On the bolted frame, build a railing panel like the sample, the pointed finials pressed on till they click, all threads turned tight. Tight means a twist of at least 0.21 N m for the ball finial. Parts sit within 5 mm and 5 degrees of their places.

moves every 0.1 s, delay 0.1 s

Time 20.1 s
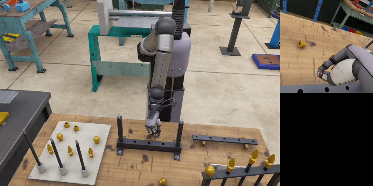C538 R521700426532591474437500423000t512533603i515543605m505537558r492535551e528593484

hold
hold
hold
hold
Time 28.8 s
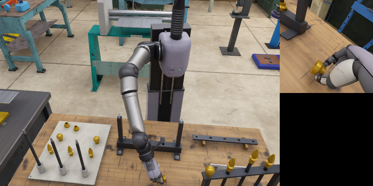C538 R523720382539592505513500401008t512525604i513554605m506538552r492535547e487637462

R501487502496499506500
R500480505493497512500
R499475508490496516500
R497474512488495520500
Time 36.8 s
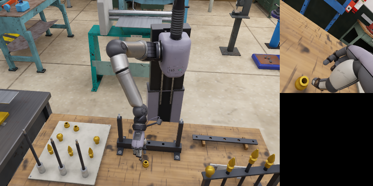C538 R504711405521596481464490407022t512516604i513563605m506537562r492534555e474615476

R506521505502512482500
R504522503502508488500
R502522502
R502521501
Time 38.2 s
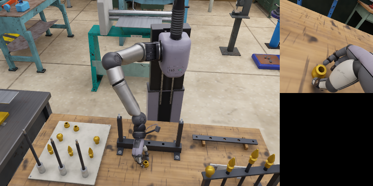C538 R506724406537591480452500412020t512517604i513562605m506537562r492534555e468629474

Rt500504500i500496500
Rt500504500i500496500
Rt500504500i500496500
Rt500504500i500496500
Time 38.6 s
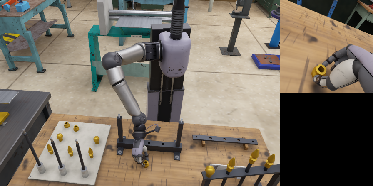C538 R506724407537591480452500412013t512521604i513558605m506537562r492534555e468629474

Rt500504500i500496500
Rt501500500i500499500
Rt501504499i501496499
Rt501508498i502492498m500500498r500500498
Rt501511497i502489497m500500497
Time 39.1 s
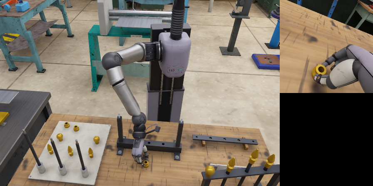C538 R506724407536591480452500412009t513524605i513555605m506537562r492534555e468629474

Rr500500498
Rt501511497i501489497m500500497r500500498
Rm500500497r500500498
Rr500500498
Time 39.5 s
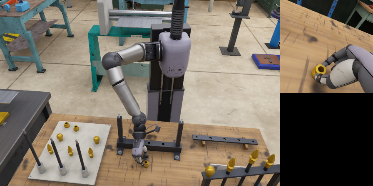C538 R506724406537591480452500412008t513525604i513554605m506537558r492534552e468629474

Rm500500497r500500498
hold
Rm500500498r500500498
R501497500m500500498r500500498
R501491500
R502481502500501500500
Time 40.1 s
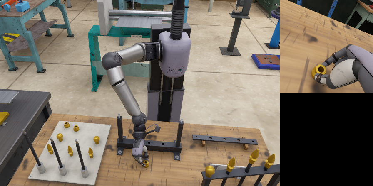C538 R506724407536591480452500412008t513525604i513554605m506537555r492534550e468629474

R507466508500502500500m500501499r500501499e497475511
R514454516500503500500e498465515
R525451529500505500500
R535456540500507500500
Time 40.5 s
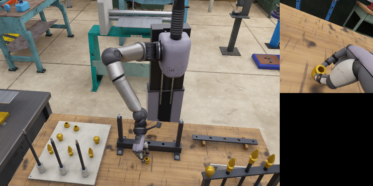C538 R507718407536591480451500413008t513525604i513554605m506537553r492535548e468623476

R543473548500509501500r499501499
R547489551500510501500
R542504545500510501500
R534513536500508501500
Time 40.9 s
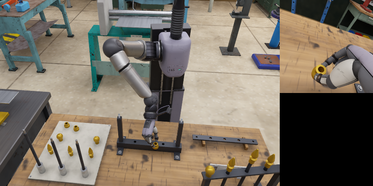C538 R519706421534591476444500417008t513525604i513554605m506538553r491536547e471614478

R522517523500506500500
R513517512
R506513506
hold
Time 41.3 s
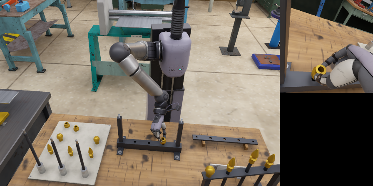C538 R528710429532591474437499422008t513525604i513554605m506538553r491536547e478617472

hold
hold
hold
R501500500
R501501500
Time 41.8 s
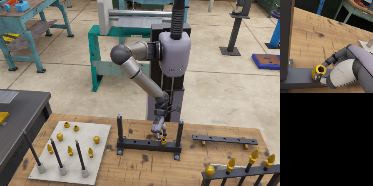C538 R528712430532591474437500422008t513525604i513554605m506538553r491536547e479619471

R501503500
R501505500499500499500
R500505500
R500504500
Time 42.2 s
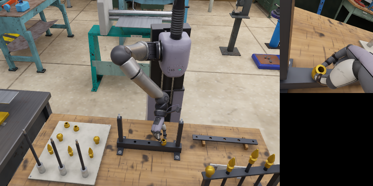C538 R528713430532591474437500422008t513525604i513554605m506538553r491536547e479619470

hold
hold
hold
Rt501508498i501492498
Rt500503499i500497499
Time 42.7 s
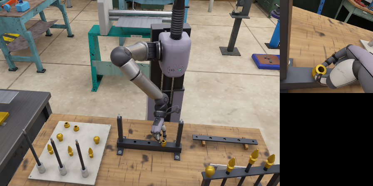C538 R528714430533591473437500422008t513525604i513554605m506538553r491536547e479620470

Rt500499500i500501500
Rt500498500i500502500
Rt500497500i500503500
Rt500496500i500504500
Rt500493500i500506500m500499504r500499504
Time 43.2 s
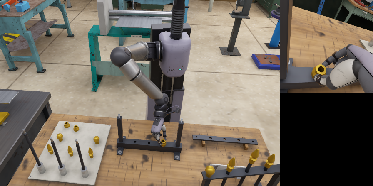C538 R528714430533591473437500422012t513523604i513556605m506538553r491536547e479620470

Rm500498506
Rm500499507r500499504
Rm499500505r500499504
Rm499501504r501499504
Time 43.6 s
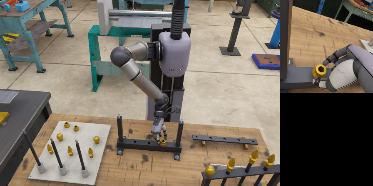C538 R528714430533591473437500422020t513517604i513562605m506536558r491535551e479620470

Rr501499504
hold
Rr500500501
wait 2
R501492501t500499500i500501500
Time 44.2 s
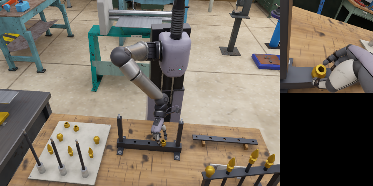C538 R528714430533591473437500422021t513516604i513563605m505537562r492534555e479620470

R501484501500501500500
R500476501500504500500
R498471502500509500500
R491472505500516500500
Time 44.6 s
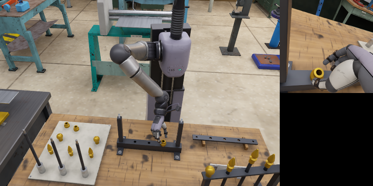C538 R528711430533591473436500423023t512515604i513564605m505537562r492534555e479618471

R482476509500521501500
R474486512500524501500
R467495514500525500500
R463505515500525500500e486507505
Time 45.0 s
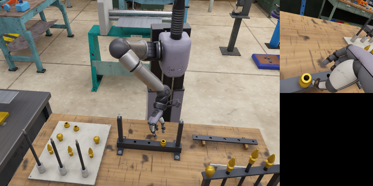C538 R522703432525591466421499439023t512515604i513564605m505537562r492534555e478613474

R460511516501525500500e485511504
R458516518501525501500e484514503
R456519518501525501500
R453521520500525501500
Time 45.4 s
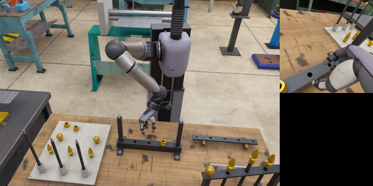C538 R511706436517591462409500459023t512515604i513564605m505537562r492534555e473615476

R448523522500525500500
R444522524500524500500
R440521526500523500500
R436516526500521501500
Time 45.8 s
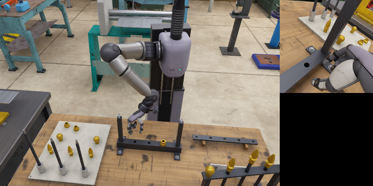C538 R494713442507591459401500485023t512515604i513564605m505537562r492534555e466620479

R434511526500518501500
R432503525501514501500
R432497524501510500500
R433492521
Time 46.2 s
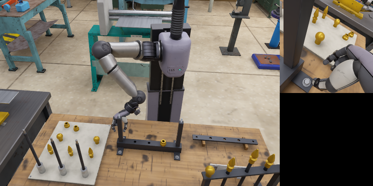C538 R471717451497591459400500507023t512515604i513564605m505537562r492534555e455623490

R433488518e499461538
R432486516500500500500e519447518
R428484514500497501500e531445504
R426486512500494501500e531456497
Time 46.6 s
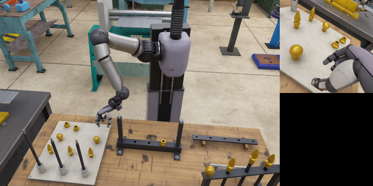C538 R450714456497591459400501509023t512515604i513564605m505537562r492534555e452614504

R425489510500491501500e522473496
R428495508501487500500e510490497
R433501508501485500500e497504501
R446507507502486500500e488513504
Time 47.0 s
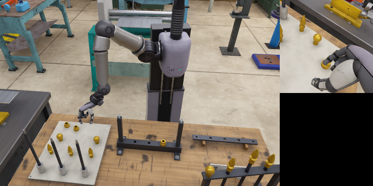C538 R427711459501591458400500499023t512515604i513564605m505537562r492534555e459603503

R460512506501488501500e485517505
R477517504501492501500e487519499
R489520502e490520492
R497521501e492519491
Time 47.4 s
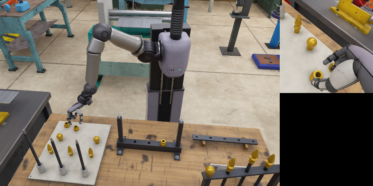C538 R414715461506591459401500486023t512515604i513564605m505537562r492534555e456607504

R500519500
R501513500
hold
hold
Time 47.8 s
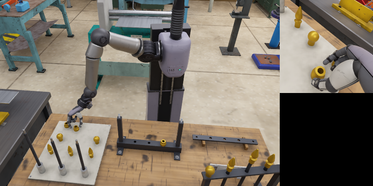C538 R413720461506591460401500486023t512515604i513564605m505537562r492534555e453612502

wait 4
R501500499
hold
hold
hold
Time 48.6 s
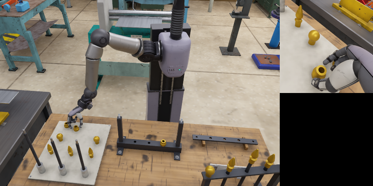C538 R414721460506591460401500486023t512515604i513564605m505537562r492534555e453613501

hold
Rt500505500i499495500
hold
Rt500505500i500495500
Rt500504500i500494500
Rt500504500i500494500
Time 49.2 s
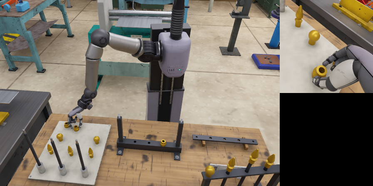C538 R414721460506591460401500486016t513519604i512560605m505537562r492534555e453613501

Rt500504500i500494500
Rt500504500i501494500
Rt500502500i500498500
Rt500503499i500495498
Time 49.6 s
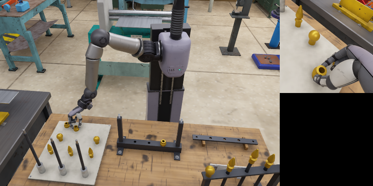C538 R414721460506591459401500486010t513523605i513554606m505537562r492534555e453613501

Rt501508498i501491497m500500498r500500498
Rt501511497i502488496m500500497
Rr500500497
Rt501512497m500500497
Rr500500498
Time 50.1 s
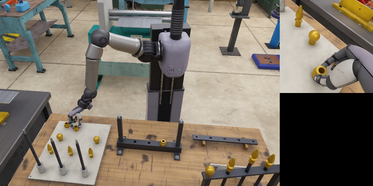C538 R414721460506591460401500486009t513523604i513552605m505537560r492534553e453613501

Rm500500497r500500498
hold
Rm500500497r500500498
hold
Rm500500498r500500498
R501495500m500500498r500501498
R502489500500501500500
R508481498500504500500
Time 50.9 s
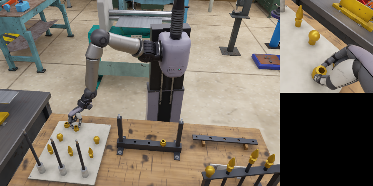C538 R414721460506591460401500486009t513523604i513552605m505537554r492534549e453613501

R519474495500508500500
R535469492500513500500m500501499r500501499
R550467489500517500500
R562468488500519500500
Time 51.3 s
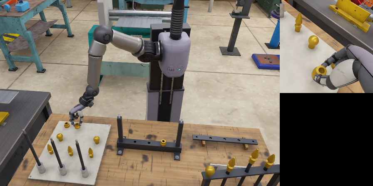C538 R418714459503591459400500492009t513523604i513552605m505537553r492535548e460606498

R568471489501519500500
R572475490501518500500
R573478491501517500500
R573481491500515500500
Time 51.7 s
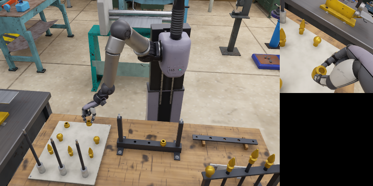C538 R434706455496591459401500510009t513523604i513552605m505538553r492536547e483596485

R573484491500513500500e608498489
R573487490500511500500e592499502
R573491488500509500500e557495512
R573495485500508500500e527492514
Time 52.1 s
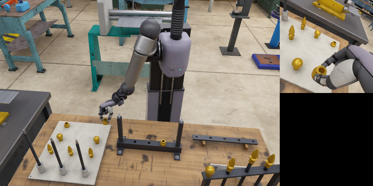C538 R456700452489591461403500526009t513523604i513552605m505538553r492536547e515594480

R572501482500507499500e511496508
R568508477501505499500e508505497
R562518470
R549525465
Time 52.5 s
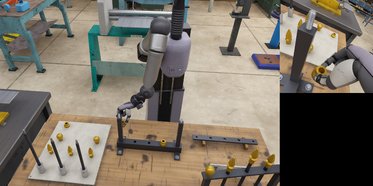C538 R481699446485591461406499534009t513523604i513552605m505538553r492536547e523593483

R532528466
R517527473500500499500
R507523484
R503517492
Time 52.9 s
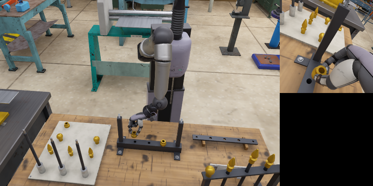C538 R493707435485592463406499535009t513523604i513552605m505538553r492536547e524601475

R501510498
hold
hold
hold
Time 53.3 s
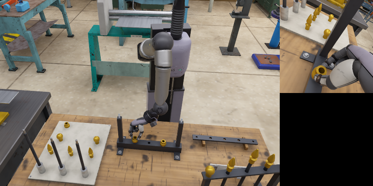C538 R494712433486592463406500535009t513523604i513552605m505538553r492536547e525605472

hold
hold
Rt502512496
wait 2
R500500502
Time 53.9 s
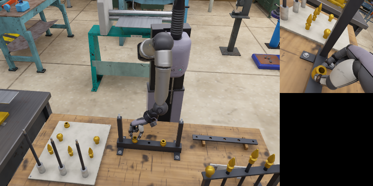C538 R494712433486592462406500535009t513524604i513553605m505538553r492536547e525605472

R500501502
R500503502
R501505502501500499500
R501505501
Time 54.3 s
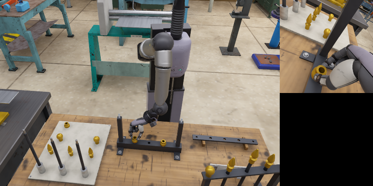C538 R494713433486592462406500535009t514524604i513553605m505538553r492536547e525605472

R501504501
hold
hold
hold
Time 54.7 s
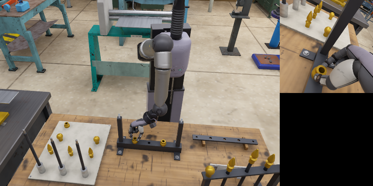C538 R494714434487592463406500535009t514524604i513553605m505538553r492536547e524606471

Rt501509498i501492498
Rt500503499i500497499
Rt500499500i500501500
Rt500498500i500502500
Rt500497500i500503500
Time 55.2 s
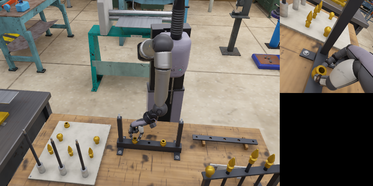C538 R494714434487592463406500535011t514523604i513554605m505538553r492536547e524606471

Rt500496500i500504500
Rt500494500i500507500m500498503r500499504
Rm500500505
Rt499497500m500500505r500499504
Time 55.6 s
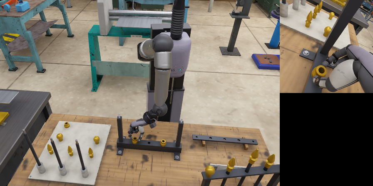C538 R494714434487592463406500535018t513518604i513560605m505537554r492535549e524606471

Rm500500505r500499505
Rm500500504
Rm500499504
Rm500500502r500500502
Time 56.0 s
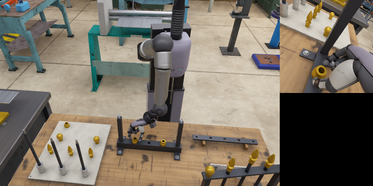C538 R494714434487592463406501535021t513516604i513562605m505537560r492534554e524606471

hold
Rm500500501
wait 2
R500492501t500499500i500501500
R501485501
R501478504
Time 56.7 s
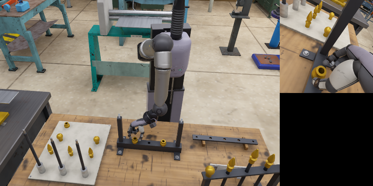C538 R494713434487592463406500535022t513516604i513563605m505537562r492534556e524606471

R500475508e499479515
R494471518
R485468527
R469469533499499500500
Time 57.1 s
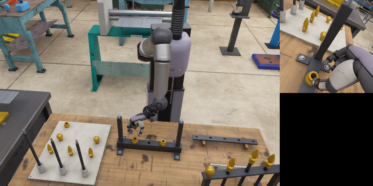C538 R493706436487592463406501535022t512515604i513563605m505537562r492534556e524600476

R453474534
R440482531499498501500
R433489527499497501500
R430494523499496501500
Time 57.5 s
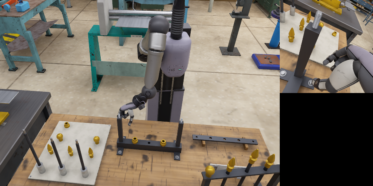C538 R478698446487591462406501533023t512515604i513563605m505537562r492534556e520591483

R429498520500496500500
R428501519500495500500
R427504517500494500500
R426506517500493501500
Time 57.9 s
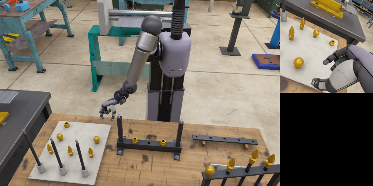C538 R456697452489591461404501529023t512515604i513563605m505537562r492534556e513591482

R427508516499491501500
R428509516499490501500
R428511517499489501500
R429513518499489501500
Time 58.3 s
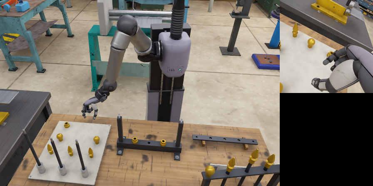C538 R433700457493591459402501520023t512515604i513563605m505537562r492534556e487592487

R429516519499488501500
R432520521499487501500
R436524521499487501500e445535539
R450529519500488501500e456537529
